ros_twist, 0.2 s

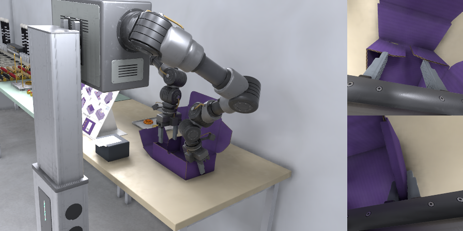R 421 -167 25, 37 -2 -93, -7 -100 0, 10. L 425 59 86, 0 0 -100, 100 -4 0, 69. Base. Camera -568 -1089 716, 63 71 -32, 76 -65 6

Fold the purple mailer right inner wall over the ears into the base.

right_twist: {linear: {x: 0.002, y: -0.002, z: -0.001}, angular: {x: -0.07, y: -0.02, z: -0.02}}
right_gripper: {position: 0.020}
left_twist: {linear: {x: 0.000, y: 0.000, z: 0.000}, angular: {x: 0.00, y: 0.00, z: 0.00}}
left_gripper: {position: 0.069}
cmd_vel: {linear: {x: 0.000, y: 0.000}, angular: {z: 0.00}}
